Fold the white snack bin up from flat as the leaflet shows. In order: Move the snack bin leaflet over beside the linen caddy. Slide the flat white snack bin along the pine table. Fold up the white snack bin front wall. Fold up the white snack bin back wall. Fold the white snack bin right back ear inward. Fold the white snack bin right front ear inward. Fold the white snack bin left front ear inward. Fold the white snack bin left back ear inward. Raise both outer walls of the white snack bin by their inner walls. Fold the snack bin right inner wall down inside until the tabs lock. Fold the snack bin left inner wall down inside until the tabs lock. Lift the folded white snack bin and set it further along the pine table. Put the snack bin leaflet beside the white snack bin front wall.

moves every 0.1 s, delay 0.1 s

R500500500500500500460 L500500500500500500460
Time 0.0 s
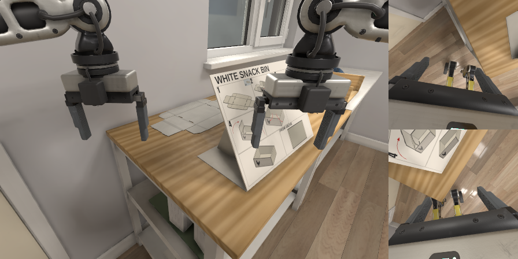C529 R544548323500600500600500496110e600504279 L460548331500600500600500496110e404505287

R495494499497507501460 L498494500502500500460
R487486497491518502467 L494484500506500500460
R481480496488525502500 L491478500509500500460
R480478496487526502500 L491477500509500499460
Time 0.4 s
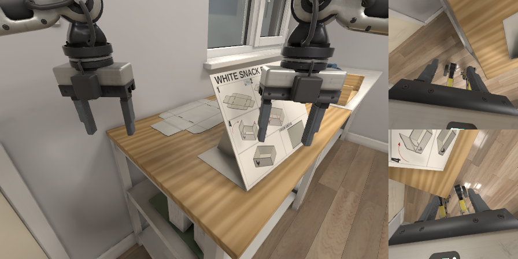C529 R541544323497600491598501478060e597503280 L458543331500600506600500496053e402504286

R481479496487526503500 L492477500509500499462
R481480496488527503500e484491504 L492477500508500500500
R481479496488527503500e485490503 L492477500508500500500
R481479496487526503500e487493503 L491477500509500500500
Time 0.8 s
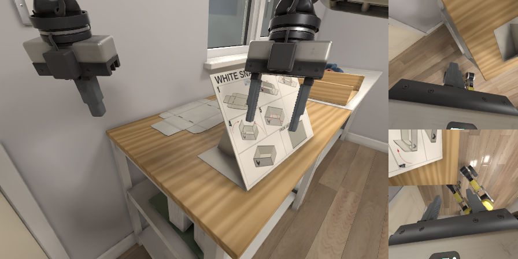C529 R531533321485595474578496437060e587498284 L454532331501598521600500496000e398500279

R481480496487526503500 L491477500509500500500
R481480496487526502500 L492477500509500500500
R481479496487526503500 L492477500509500500500
R480479496488526503500 L491477500509500500500e494494488
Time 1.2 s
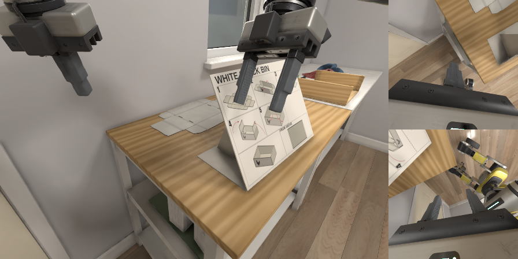C529 R522524319468588465548483414060e583496284 L450522331501594534600500496000e395499275

R480479496488527503500 L492477500509500500500
R481479496487527503500 L492478499508500499500
R482479497487526503500e501491493 L491478500508500499500
R481479497487526502500 L491477500509500500500
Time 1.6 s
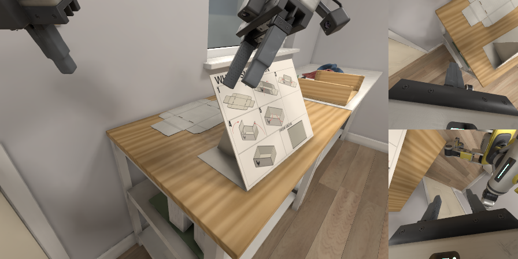C529 R515516317452581465516469406060e583494283 L447513331502589545600500496000e393497271

R480479495487527503500 L492477500509500500500
R481480496488527503500 L492477500509500500500
R487485498491519502500 L494483500506500500500
R494493499496508501500
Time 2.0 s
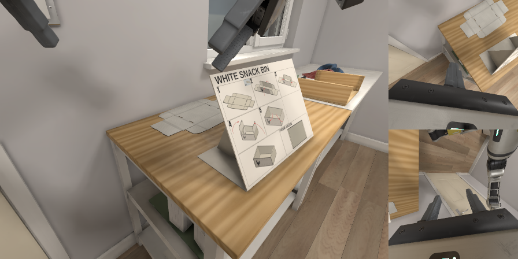C529 R507507316437573473482452414060e585490279 L443503331502583556600500496000e391497268

hold
hold
R500500500500500500500 L500500500
B500500498
B500500493
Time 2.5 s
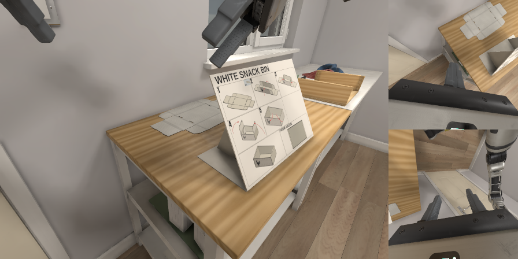C529 R506506316436572474479450416060e585489278 L443502331502582557600500496000e391496267

B500500487
B500500480
B500500474
R501500500 L501500500 B500500467
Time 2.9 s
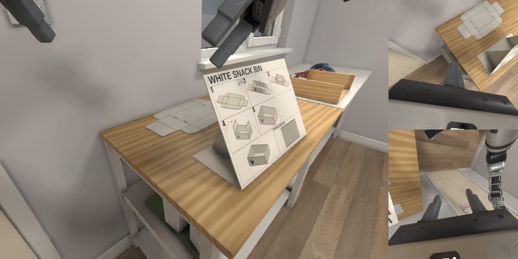C529 R506506316436572474479450416060e586489277 L443502331502582557600500496000e391496268

B500500461
B500500456
L501500500 B500500451
L501500500501500500500 B500500445
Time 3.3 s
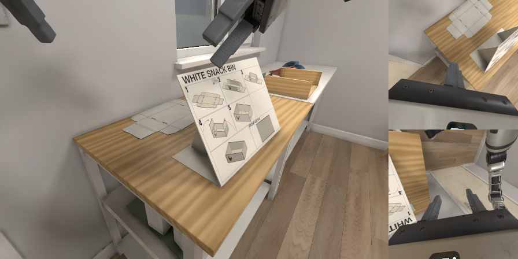C529 R506506316436572474479450416060e586489278 L443502331502582557600500496000e391496267

B500500440
B500500435
B500500431
R501500499 B500500428
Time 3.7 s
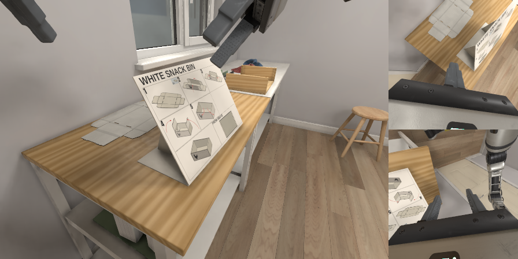C529 R506506316436572474479450416060e586489278 L443502331502582558600500496000e391496267

B500500425
R500500500 B500500423
B500500421
L500500501 B500500419
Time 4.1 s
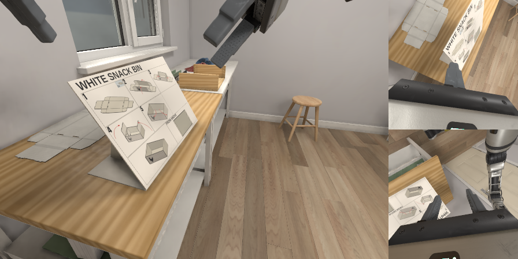C529 R506506316436572474479450416060e586489278 L443502331502582557600500496000e391496267

B500500417
B500500416
B500500417
B500500418
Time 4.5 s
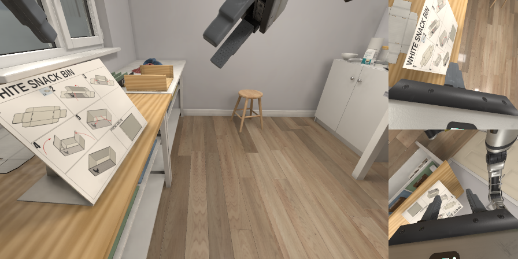C529 R506506316436572474479450416060e586489278 L443502331502582557600500496000e391496267

B500500418
B500500419
B500500422
B500500425
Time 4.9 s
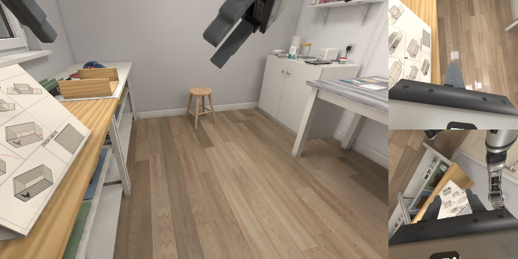C529 R506506316436572474479450416060e586489278 L443502331502582557600500496000e391496267

B500500428
B500500431
B500500435
B500500439
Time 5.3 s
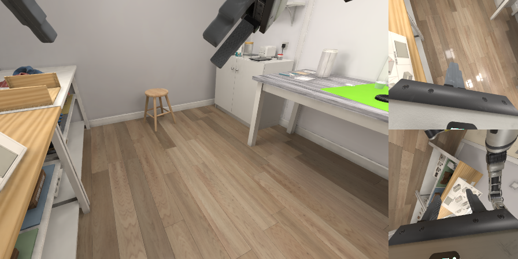C529 R506506316436572474479450416060e586489278 L443502331502582557600500496000e391496267

B500500444
L500500499 B500500449
B500500455
B500500461
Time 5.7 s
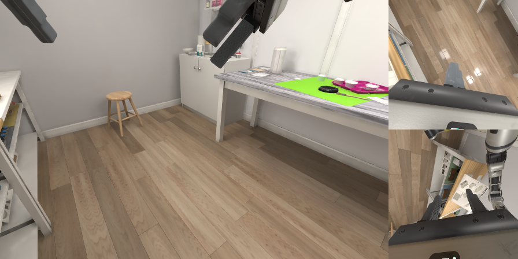C529 R506506316436572474479450416060e587489276 L443502331502582557600500496000e392496269

L499499500 B500500467
R499500500 B500500472
L499500500 B500500479
B500500486
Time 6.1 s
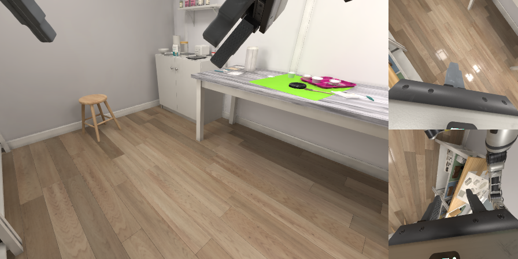C529 R506506316436572474479450416060e586489278 L443502331502582557600500496000e391496267

R499500500 B500500492
L499500499 B502500497
B508500500
B518500501
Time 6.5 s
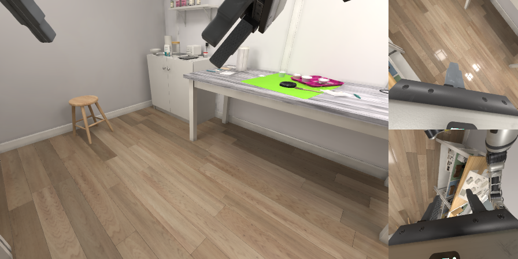C528 R506506316436572474479450416060e585489279 L443502331502582558600500496000e390497268

B529500500
B539500500
B546500500
B553500500
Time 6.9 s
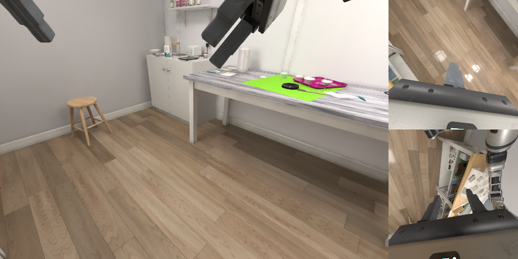C528 R506506316436572474479450416060e586489281 L443502331502582558600500496000e391497270

B559500500
B563500500
B565500500
B567500500
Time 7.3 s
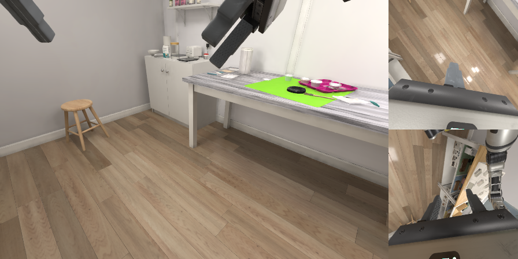C529 R506506316436572474479450416060e585489278 L443502331502582558600500496000e390497267

B566500500
B564500500
B560500500
B555500500
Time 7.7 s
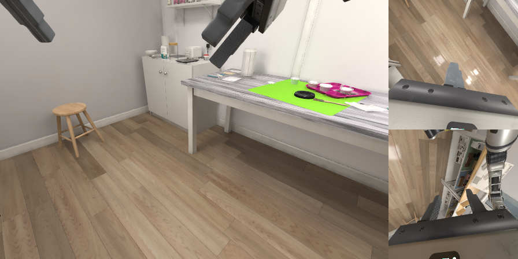C529 R506506316436572474479450416060e586489281 L443502331502582558600500496000e391497270

L500500500 B549500500
B541500500
B533500500
B523500500
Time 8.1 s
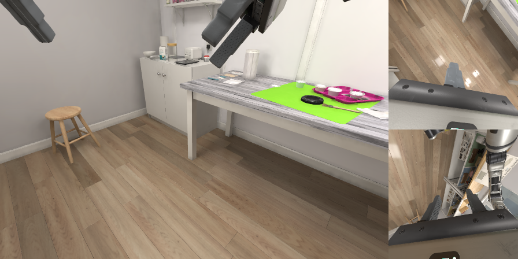C529 R506506316436572473479450416060e585489278 L443502331502582557600500496000e390497267

B513500500
hold
B501500503
B503500508
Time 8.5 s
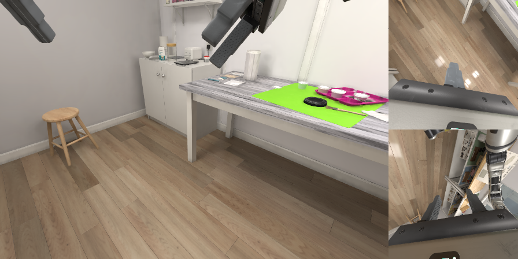C529 R506506316436572473479450416060e585489278 L443502331502582557600500496000e390497267

B506500513
B508500517
B510500521
B512500525
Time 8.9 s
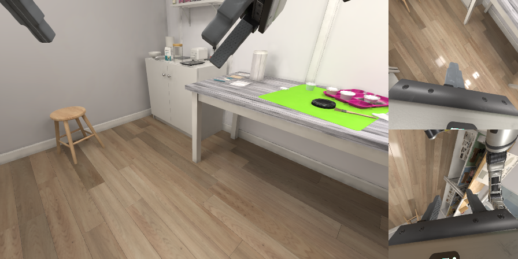C529 R506506316436572474479450416060e585489279 L443502331502582558600500496000e390497267

B513500529
B515501533
B517501538
L499500500 B519501542
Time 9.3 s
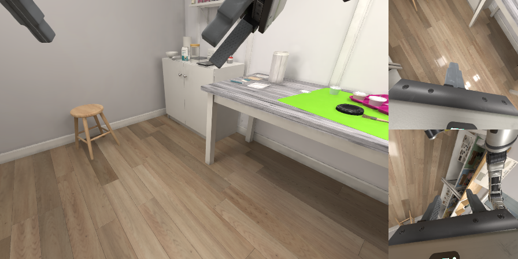C528 R506506316436572474479450416060e584489280 L443502331502582558600500496000e390497266

B520501545
R499500500 B522501549
L500500500500499500500 B523501553
B525501556
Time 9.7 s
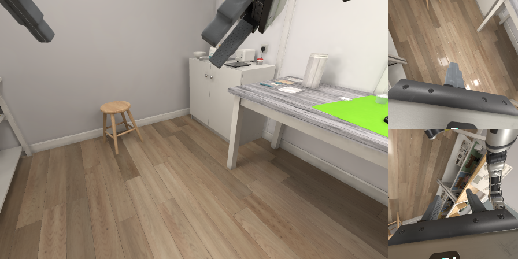C529 R506506316436572474479450416060e584489281 L443502331502582558600500496000e389497266

B526501559
B528501563
L499501500 B529502566
B530502568
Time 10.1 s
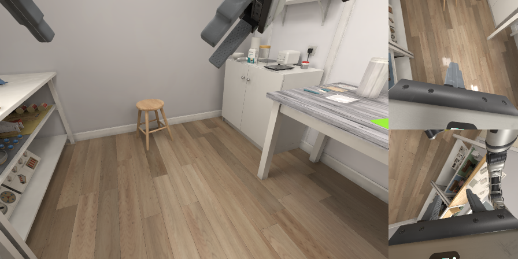C529 R506506316436572474479450416060e585489278 L443502331502582558600500497000e390496267

L499500500 B531502571
B533502573
B534503575
B535503578
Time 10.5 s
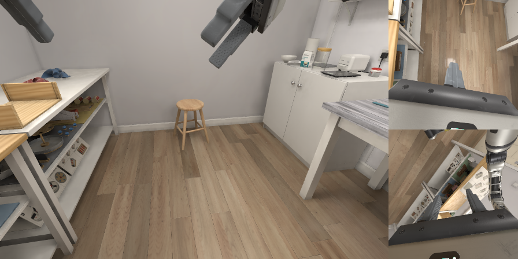C529 R506506316436572474479450416060e583489282 L443502331502582558600500497000e389497265

B535503580
B536502581
B536502582
B537503583
